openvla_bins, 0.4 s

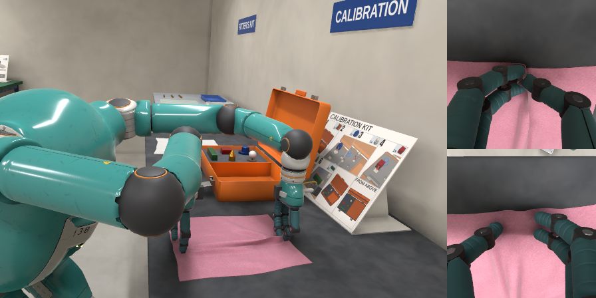R -100 211 846, -7 96 27, -26 -28 93, 38, tips 0 -32 146, 12 24 147, -12 23 147. L 153 215 904, -8 96 26, 27 27 -92, 0, tips 0 8 141, 12 -4 143, -12 -1 144. Base. Camera 441, 7 -97 -25

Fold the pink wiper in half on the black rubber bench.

128 128 128 128 128 128 0 128 156 116 128 105 120 128 110 119 128 128 128 128 128 128 0 128 128 128 128 128 128 128 128 128 128 128 128
